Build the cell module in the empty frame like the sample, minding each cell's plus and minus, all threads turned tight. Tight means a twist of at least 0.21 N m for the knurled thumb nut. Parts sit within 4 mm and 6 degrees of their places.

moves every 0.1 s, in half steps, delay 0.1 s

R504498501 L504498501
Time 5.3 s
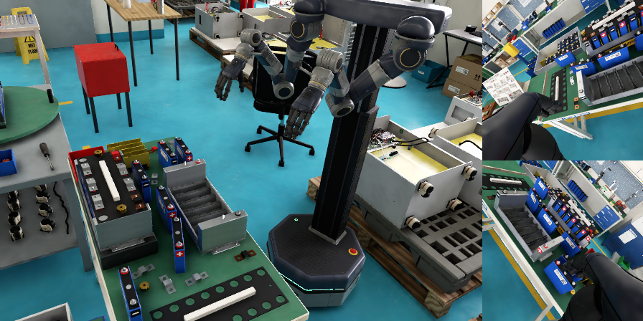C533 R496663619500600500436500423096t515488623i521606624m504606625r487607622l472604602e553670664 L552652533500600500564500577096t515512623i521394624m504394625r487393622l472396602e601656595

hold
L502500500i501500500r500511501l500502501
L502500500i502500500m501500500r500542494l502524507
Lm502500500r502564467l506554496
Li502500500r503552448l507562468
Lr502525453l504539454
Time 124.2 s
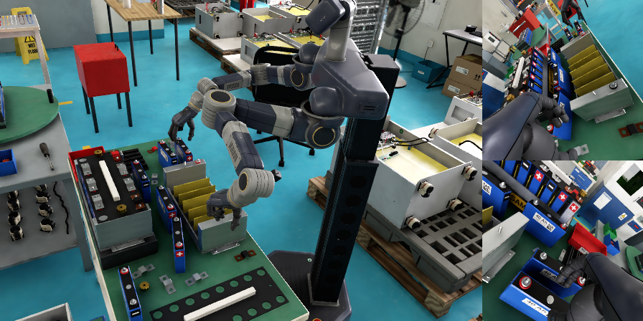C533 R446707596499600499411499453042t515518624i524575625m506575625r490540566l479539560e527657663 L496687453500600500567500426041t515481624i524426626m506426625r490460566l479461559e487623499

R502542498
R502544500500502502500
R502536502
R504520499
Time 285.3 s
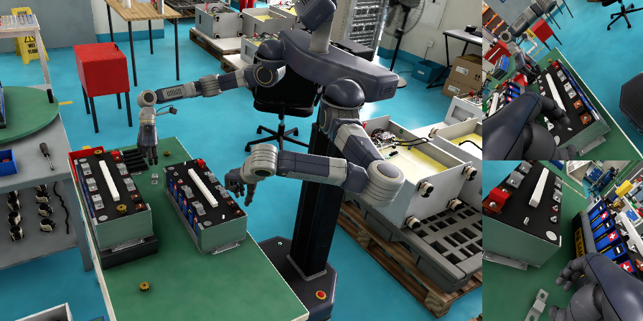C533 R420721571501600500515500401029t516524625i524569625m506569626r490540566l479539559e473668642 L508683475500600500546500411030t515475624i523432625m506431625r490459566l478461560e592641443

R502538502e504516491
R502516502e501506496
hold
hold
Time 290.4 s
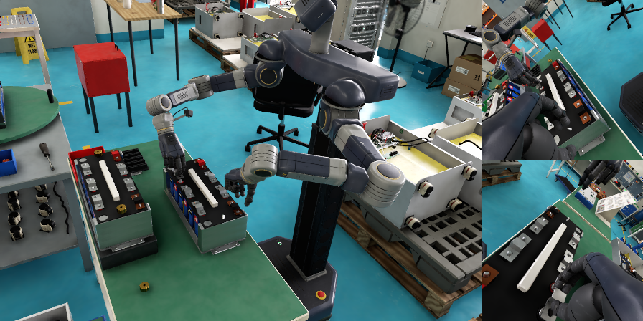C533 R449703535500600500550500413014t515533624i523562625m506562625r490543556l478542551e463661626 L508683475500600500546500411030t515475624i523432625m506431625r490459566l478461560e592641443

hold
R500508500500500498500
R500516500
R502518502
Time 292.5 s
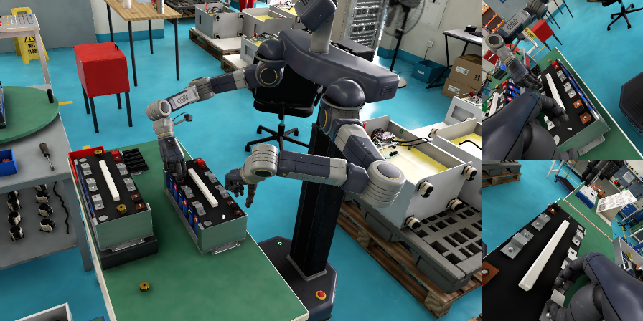C533 R449707535501600500550500413027t516526624i523568625m506569625r490540562l478539555e464662626 L508683474500600500547500412041t515481624i523426625m506426625r490459566l478461560e592641443

R501474504t499493501r500500502l500501503 L450528473500466500500
R500470502t499499500r500500502l501500502 L427540459500450500500e473510497
R500478502t500504500r500500502 L413548450498438500500e465506497
R502490502t500505500r500500502 L408552445498432500500e455504497
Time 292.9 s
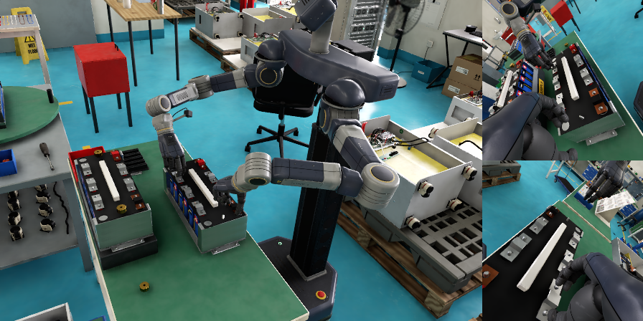C533 R449702535501600500550500413034t515520625i523568625m506569625r490540564l478540559e463660626 L495691467501600501572500430041t515481624i523426625m506426625r490459566l478461560e586643443

L406554445498432502500e447504498
R502498502l500499501 L404552446498432502500e437500500
L404552446498430502500e427498504
L403552444498430502500e414494509
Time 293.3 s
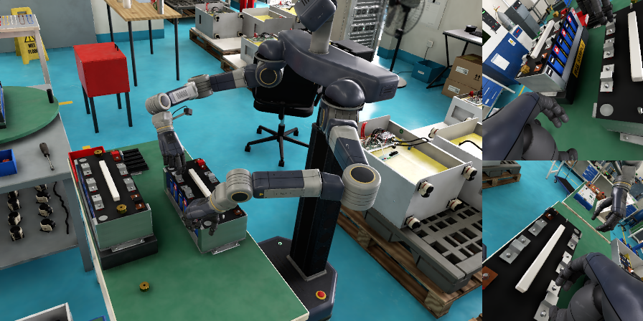C533 R449701535501600500550500413029t515524625i523568625m506569625r490540566l479540559e463660626 L476701456501600501595499469041t515481624i523426625m506425625r490459566l478461560e577644443

L403552444498432502500e403496517
L403552444496432503500e396506529
L406554447496432501500e384512543
L413556452498436500500e381522558
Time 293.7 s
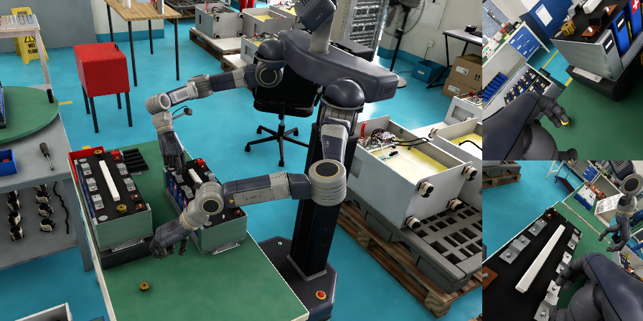C533 R449701535501600500550500413029t515524625i523568625m506569625r490540566l478539560e463660626 L452715441501600501596499527041t515481624i523426625m506425625r490459566l478461560e550644449

L429552461498450502500
L458546476496468503500
L484532489496484503500
L497514496
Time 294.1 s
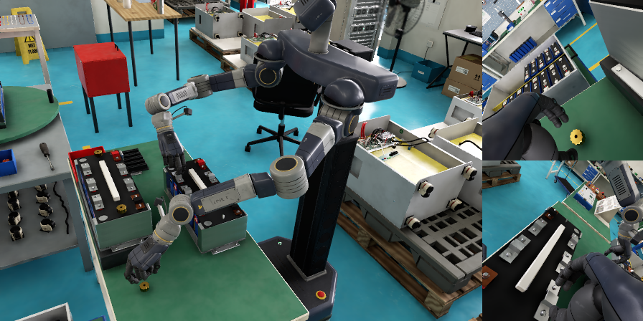C533 R449701535501600500550500413029t515524625i523568625m506569625r490540566l478539560e463660626 L439727434501600500583499556041t515481624i523426625m506425625r490459566l478461560e535650459

hold
L502498502500500500500
hold
hold
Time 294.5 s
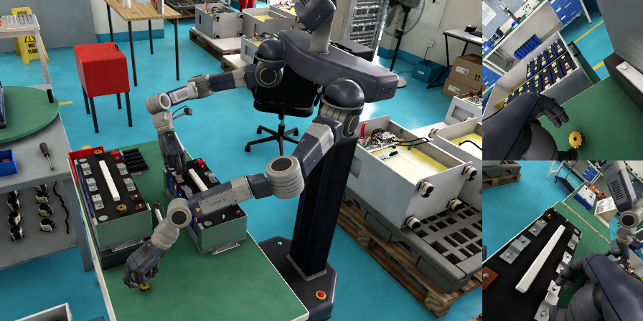C533 R449701535501600500550500413029t515524625i523568625m506569625r490540566l478539560e463660626 L438728434500600500582500557041t515481624i523426625m506425625r490459566l478461560e535651460

L503518504500498500500
L502536502
L502538502500498500500
L502530502
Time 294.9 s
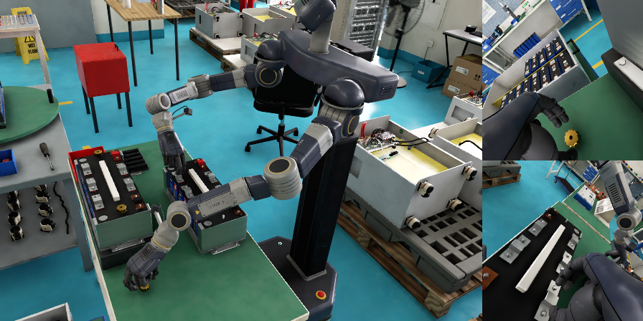C533 R449701535501600500550500413029t515524625i523568625m506569625r490540566l478539560e463660626 L438733434500600500582500558041t515481624i523426625m506425625r490459566l478461560e533655462

L503516504
hold
hold
hold
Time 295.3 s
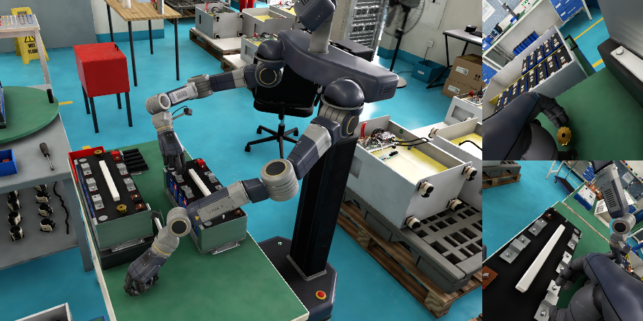C533 R449701535501600500550500413029t515524625i523568625m506569625r490540566l478539560e463660626 L438736434500600500582500558041t515481624i523426625m506425625r490459566l478461560e532656463

hold
L504496501
L504494501
hold
hold
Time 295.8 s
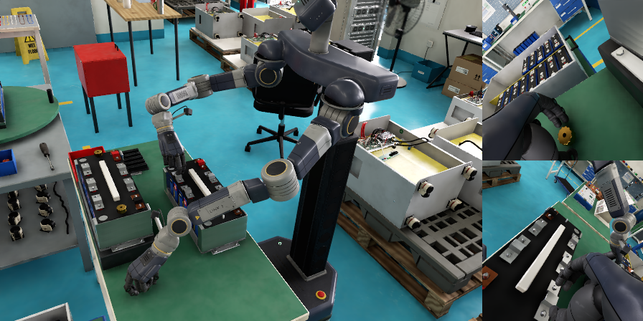C533 R449701535501600500550500413029t515524625i523568625m506569625r490540566l478539560e463660626 L438736434500600500582500558041t515481624i523426625m506425625r490459566l478461560e533656463

hold
Lt500494500i500504500m500505500
hold
Li500504500m500505500
Lt500495500i500504500m500505500
Lt500496500i500504500m500505500
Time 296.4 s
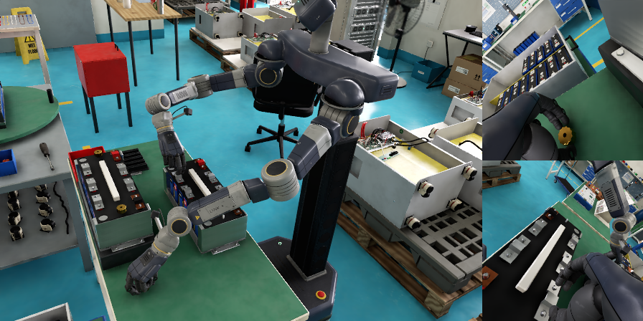C533 R449701535501600500550500413029t515524625i523568625m506569625r490540566l478539560e463660626 L438736434500600500582500558030t515475624i523430625m506431625r490459566l478461560e533656463

Lt500496500i500504500m500505500
Lt500496500i500504500m500505500
Lt500501500i500504501m500500499
Li500504500m500500499
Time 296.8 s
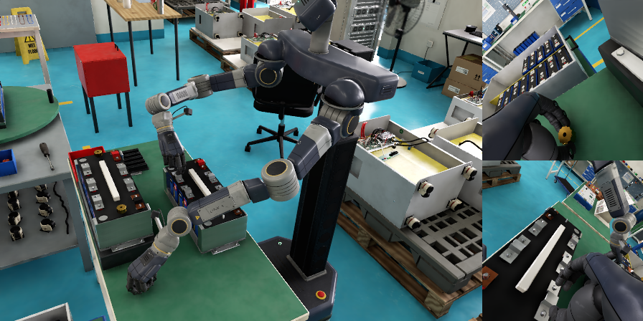C533 R449701535501600500550500413029t515524625i523568625m506569625r490540566l478539560e463660626 L438736434500600500582500558023t515473625i523434625m506435626r490459566l478461560e533656463

Lt500493498i500501499m500504498l501500499
Lt501482495i499504498m500509498r500500498l501499498
Lr500500497l501499497
L504486501t502482495i499506498m499509497
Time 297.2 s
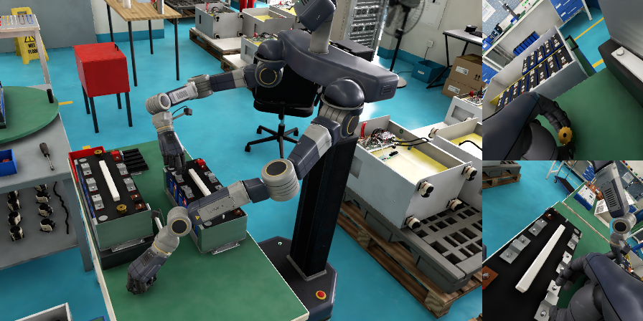C533 R449701535501600500550500413029t515524625i523568625m506569625r490540566l478539560e463660626 L438736434500600500582500558021t515471624i523435625m507436625r490459565l479461559e533656463

L504466501t502482495i499508498m499510496r500500497l501500497
L502452502r500500497e503468485
L502446502l500500498
L504456501t502480493i499510497m500512495r500500497l500500498
